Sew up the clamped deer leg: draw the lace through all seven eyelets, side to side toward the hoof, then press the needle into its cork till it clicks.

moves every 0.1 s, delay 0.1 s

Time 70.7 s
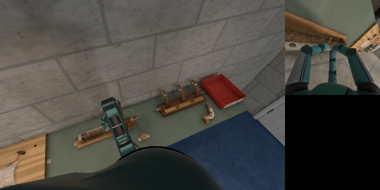C554 R442685320447583482425444464010t500478653i508504653m492504652e488646268 E517554

hold
R500501500499500500500
hold
hold
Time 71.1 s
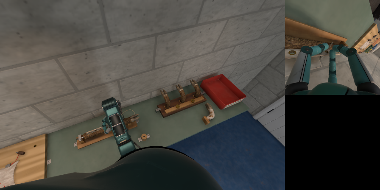C554 R442689319449583478424444467010t500478653i508504653m492504652e488645268 E517554

hold
hold
hold
hold
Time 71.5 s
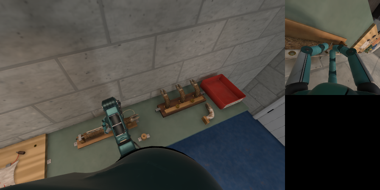C554 R442688320448583478424444467010t500478653i508504653m492504652e487645269 E517554

R498503499
R496506499499501499500
R495508498
R495507499500501500500
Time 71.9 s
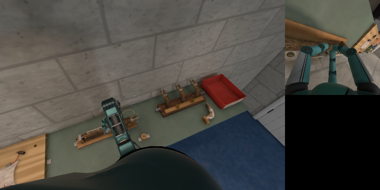C554 R441690319449583477424444468010t500478653i508504653m492504652e487645269 E517554

R498505499500501500500
R500503500
hold
R501501500
